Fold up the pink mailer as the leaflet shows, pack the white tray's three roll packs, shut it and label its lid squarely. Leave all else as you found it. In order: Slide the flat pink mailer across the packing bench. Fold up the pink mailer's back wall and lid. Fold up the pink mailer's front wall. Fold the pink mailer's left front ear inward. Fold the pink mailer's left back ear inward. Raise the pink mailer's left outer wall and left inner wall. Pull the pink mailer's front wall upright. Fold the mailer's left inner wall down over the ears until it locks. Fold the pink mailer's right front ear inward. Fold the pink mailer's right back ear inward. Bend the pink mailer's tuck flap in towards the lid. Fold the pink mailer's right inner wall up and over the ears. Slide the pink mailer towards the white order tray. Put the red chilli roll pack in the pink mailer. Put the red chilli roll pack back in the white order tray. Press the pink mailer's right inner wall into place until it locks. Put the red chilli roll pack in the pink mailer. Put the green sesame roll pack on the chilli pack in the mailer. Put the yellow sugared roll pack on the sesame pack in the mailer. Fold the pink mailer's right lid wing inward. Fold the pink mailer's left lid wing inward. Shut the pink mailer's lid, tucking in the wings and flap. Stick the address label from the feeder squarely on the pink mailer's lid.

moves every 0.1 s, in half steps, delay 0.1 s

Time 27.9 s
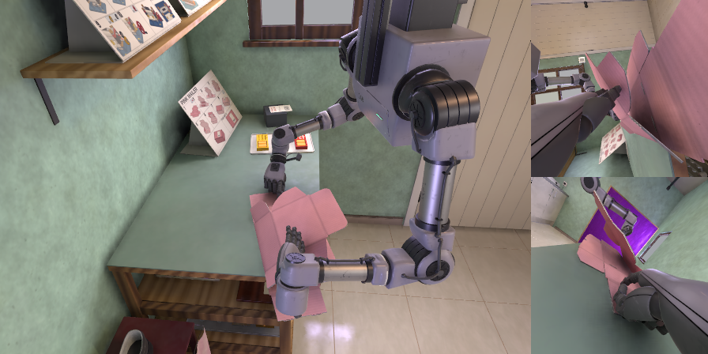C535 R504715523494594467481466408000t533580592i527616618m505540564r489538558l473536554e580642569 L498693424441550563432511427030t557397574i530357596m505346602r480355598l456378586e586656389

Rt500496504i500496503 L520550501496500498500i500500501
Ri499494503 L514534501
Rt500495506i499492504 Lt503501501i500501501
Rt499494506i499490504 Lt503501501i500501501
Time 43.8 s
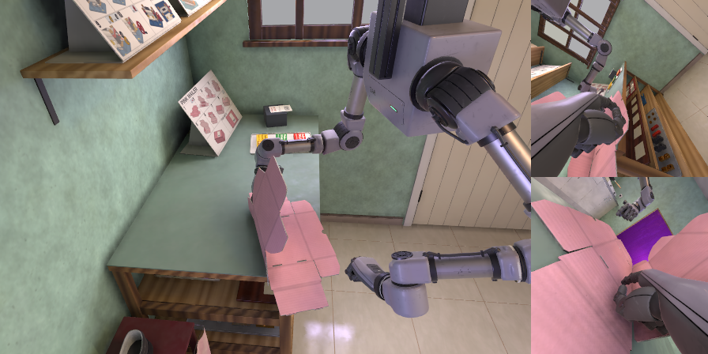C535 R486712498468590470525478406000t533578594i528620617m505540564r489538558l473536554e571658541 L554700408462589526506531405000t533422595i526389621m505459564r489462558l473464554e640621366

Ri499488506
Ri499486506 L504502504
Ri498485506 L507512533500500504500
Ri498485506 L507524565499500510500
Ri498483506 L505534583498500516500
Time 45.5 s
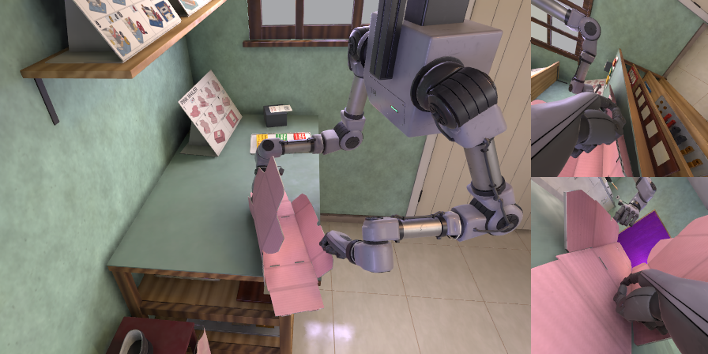C535 R487712497469590468524475406000t533578594i527616619m505540564r489538558l473536554e571658542 L536700433448584515505521402000t533422595i526391622m505459564r489462558l473464554e636649419

Ri497473507 L426490494503498492500
Ri497472507 L426508492503498494500
Ri497471507 L431526489503498494500i500501500
Ri497471507 L441546492503498490500
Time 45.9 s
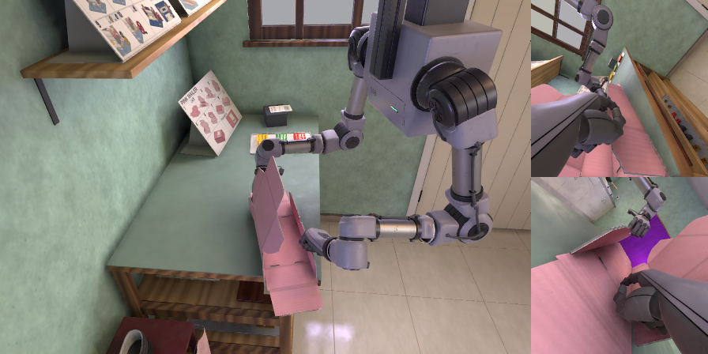C535 R487712497469590468525475406000t533578594i527615619m505540564r489538558l473536554e571658542 L522698432453587517506522403000t533422595i527388621m505459563r489462558l473464554e620655419

Ri497470507 L454552493503498490500i500503501
Ri497469507 L476538496501498492500i500502501
Ri497469507 Li500503501
Ri497469506 Li499506503
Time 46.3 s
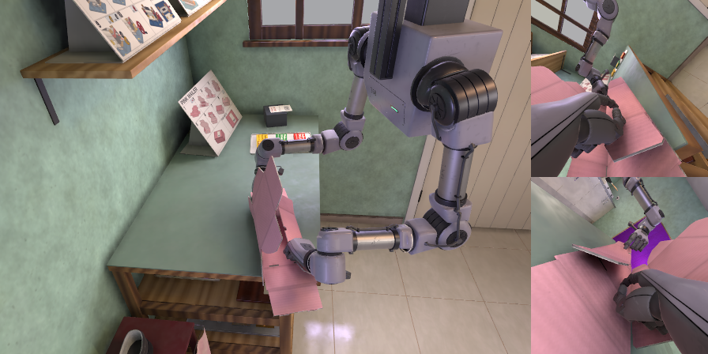C535 R487711497469589468525475406000t533578594i527613620m505540564r489538558l473536554e571657542 L513704430458588522506527404000t533422594i527383618m505458562r489462558l473464554e608657416

Li499507504
Ri497468506 Li499508504
Li499509504
Ri497467506 Lt499501500i499510505m500502502
Li499511505
Li499512505
Ri497467506 Lt500501501i499513505m500502503
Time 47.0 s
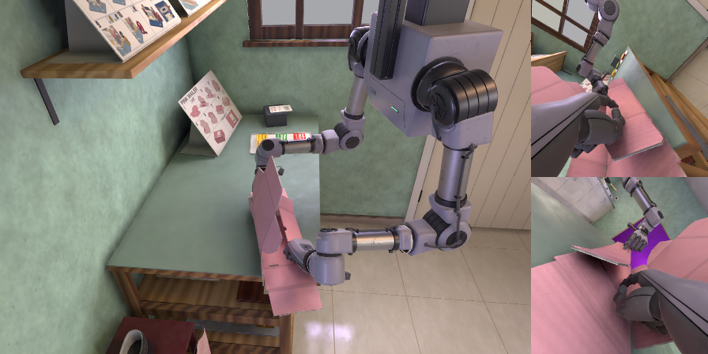C535 R487711496469589467525474407000t533578594i527612621m505540564r489538558l473536554e571657542 L513704430458588522506527404000t532422594i527383618m505459562r489462558l473464554e608657416

Li499514506
Lm500503503
Li498515506
Ri497467505 Li498517506m500502503
L494520501492494499500i498518506
Ri497466505 Li498519507m500501503
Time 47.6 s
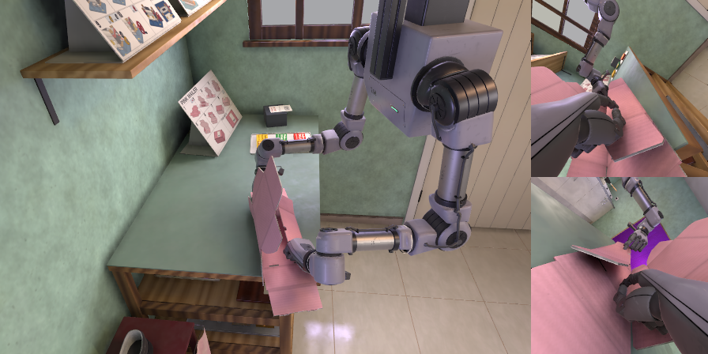C535 R487711496469589467525474407000t533578594i527611621m505540564r489538558l473536554e571657542 L513704430458588523505527404000t532422594i527385619m505461563r489462558l473464554e608657416

Li498520507
Li498521507
Ri497467505 Li498522507
Li498523506m500500504
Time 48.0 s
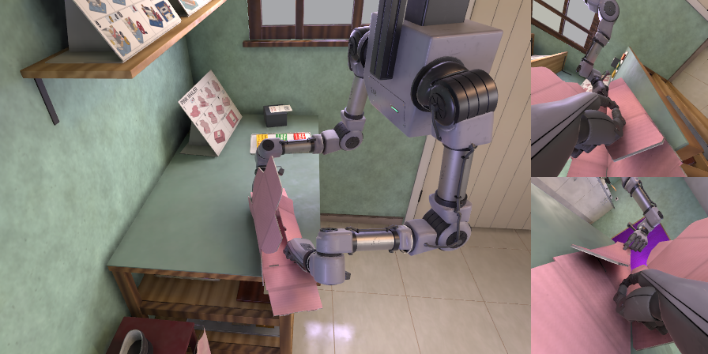C535 R487711496469589467525474407000t533578594i527611621m505540564r489538558l473536554e571657542 L513704430458588523505527404000t532422594i527385620m505461563r489462558l473464554e608657416

L498516500
L514494503490494503500i498524506
L536470506489494507500
L561458510489494509500i498521505m500499500
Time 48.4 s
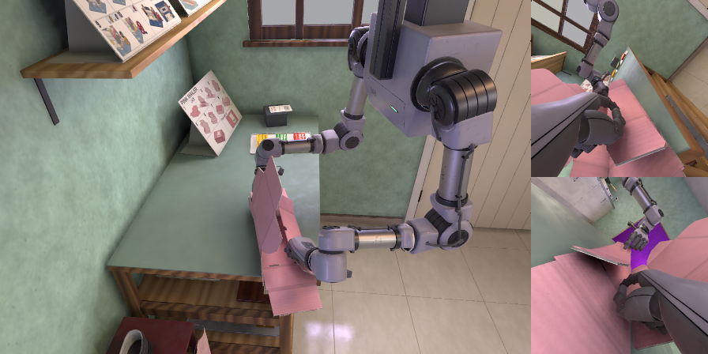C535 R487711496470589467525474407000t533578594i527612621m505540564r489538558l473536554e571658542 L514703431457588522505527404000t532422594i527389621m505461566r489462558l473464554e610657416

L577464510491494505500i499515502m500499498
L588484501494496495500i499507501m500499497
L590502481498498484500i500501500
L579506454501498472500t500499500i501486498m500500499
